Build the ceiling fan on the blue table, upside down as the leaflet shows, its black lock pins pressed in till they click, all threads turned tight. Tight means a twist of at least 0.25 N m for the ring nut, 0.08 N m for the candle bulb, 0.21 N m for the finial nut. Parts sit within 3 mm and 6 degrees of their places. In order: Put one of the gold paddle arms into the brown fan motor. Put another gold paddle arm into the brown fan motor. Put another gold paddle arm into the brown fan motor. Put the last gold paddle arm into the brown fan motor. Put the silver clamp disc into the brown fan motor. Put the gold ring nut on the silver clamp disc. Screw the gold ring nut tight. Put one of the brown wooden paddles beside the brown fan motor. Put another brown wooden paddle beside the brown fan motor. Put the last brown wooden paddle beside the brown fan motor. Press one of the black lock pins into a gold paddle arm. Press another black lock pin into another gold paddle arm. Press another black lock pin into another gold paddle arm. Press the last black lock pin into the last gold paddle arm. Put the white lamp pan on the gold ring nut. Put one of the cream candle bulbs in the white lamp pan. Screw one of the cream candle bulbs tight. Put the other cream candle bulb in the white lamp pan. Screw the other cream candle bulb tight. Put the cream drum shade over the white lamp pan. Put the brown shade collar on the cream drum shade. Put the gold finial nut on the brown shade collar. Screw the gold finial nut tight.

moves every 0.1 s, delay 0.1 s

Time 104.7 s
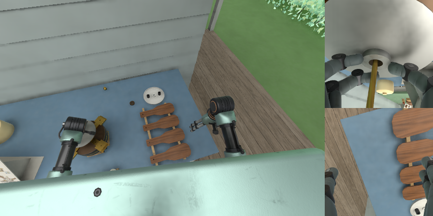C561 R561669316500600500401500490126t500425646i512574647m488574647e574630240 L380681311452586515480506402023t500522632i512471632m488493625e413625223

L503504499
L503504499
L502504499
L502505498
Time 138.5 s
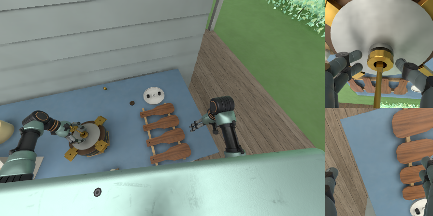C561 R561669316500600500401500490126t500425646i512574647m488574647e575630240 L382688311541591501485506599050t500534645i512467646m488468647e391611242

Lt500485496i500511498m500511497
L501499499499501500500t500475491i500517495m500517494
L501499499500505500500t500468486i500523492m500522492
L501499499500524500500i500517494m500521493
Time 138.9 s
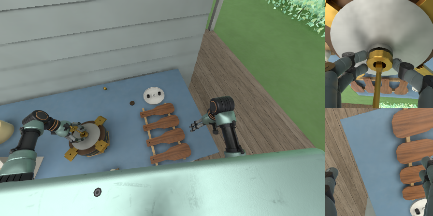C561 R561669316500600500401500490126t500425646i512574647m488574647e575630239 L382688311541591500487506599033t500527644i512477645m488476645e392612243

L501499500500544501500t500468486i500521493m500525492
L502498500500553501500m500524492
L502498500500554500500t500469487
L502499500499556500500i500519494m500523492
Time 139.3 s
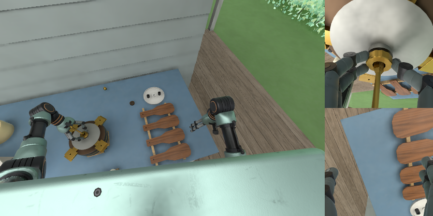C561 R561669316500600500401500490126t500425646i512574647m488574647e575630239 L382688312533591476547506588032t500527644i512478645m488477645e399612260

L503499500500556501500
L503498499500554500500t500471488i500518494m500522493
L503499499500554500500
L503499498500554500500t500472489i500518494m500521493
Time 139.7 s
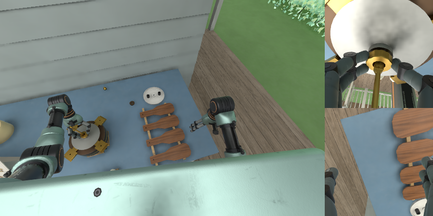C561 R561669316500600500401500490126t500425646i512574647m488574647e574629239 L382688312504591459597506524032t500527644i512478645m488477645e408616263

L503499498500555500500i500517494
L502499497500554500500t500473489
L502499497500555500500
L502499497500554500500
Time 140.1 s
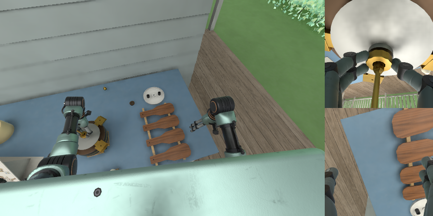C561 R561669316500600500401500490126t500425646i512574647m488574647e574629239 L382688312472591469584507446033t500526644i512478645m488476646e416624251

L502499497500554499500t500474490m500520493
L501499496500554499500
L501499496500555500500
L500499496499553500500
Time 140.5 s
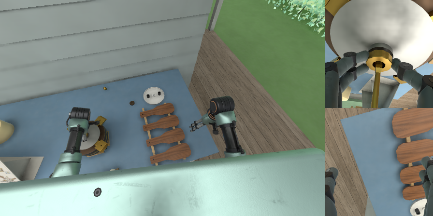C561 R561669316500600500401500490126t500425646i512574647m488574647e574630240 L383688312459591500517507402033t500526644i512478645m488476646e416627231

L500499497499553500500i500516494
L499499497500555500500
L499499497500554499500i500516495
L499499497500550500500
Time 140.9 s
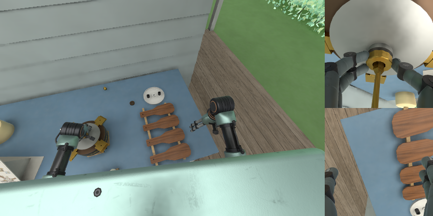C560 R561669316500600500401500490126t500425646i512574647m488574647e574630240 L383688312471591529440507420033t500527644i512478645m488476646e403619216

L499499498500547500500
L499499498499543500500
L500499498499540500500
L500499499500539500500
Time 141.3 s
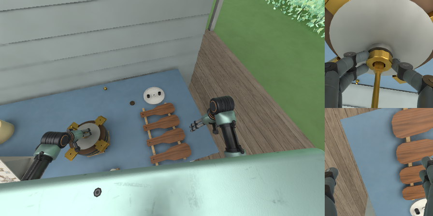C560 R561669316500600500401500490126t500425646i512574647m488574647e575630240 L383689312496591541403507476033t500527644i512478645m488476646e390609213

L500499499500538500500
L500499499500537501500
L500499499500538501500t500475491i500515495m500519494
L500499499500540500500
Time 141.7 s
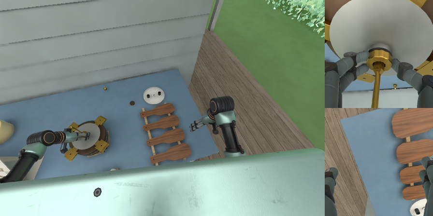C560 R561669316500600500401500490126t500425646i512574647m488574647e575630240 L382689311518591537405506531033t500527645i512478645m488477646e386606218

L500499500500543500500
L500499500500537501500
L502498499500520501500
hold
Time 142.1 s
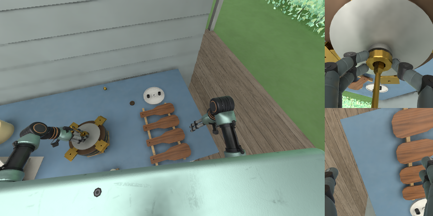C561 R561669316500600500401500490126t500425646i512574647m488574647e575630240 L382688311535591522435507576033t500527645i512478645m488477646e387609228

L502499498500501500500
hold
hold
Lt500485496i500508498m500511497
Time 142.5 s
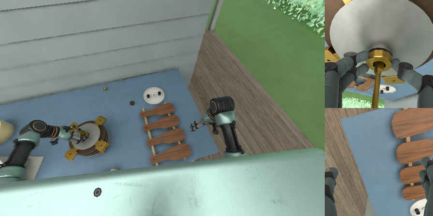C561 R561669316500600500401500490126t500425646i512574647m488574647e575630240 L382688311536591521437507577033t500527645i512478645m488477646e388609228

L502499498500499501500t500497500i500501500m500502500
L502499498500498501500t500501500i500499500m500499500
L502499498500495501500t500502500i500497500m500498500
L503499498500481500500t500502499i500496500m500496500
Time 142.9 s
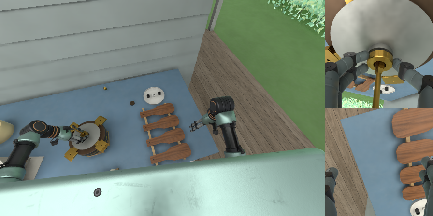C560 R561669316500600500401500490126t500425646i512574647m488574647e575630240 L382688311534591522434506575038t500530645i512477646m488475646e387609227

L503499498500466500500t500505499i500492500m500492500
L502499497501460500500t500506500i500492501
L503498498501461500500m500494501
L504498499500462500500t500501501i500496501
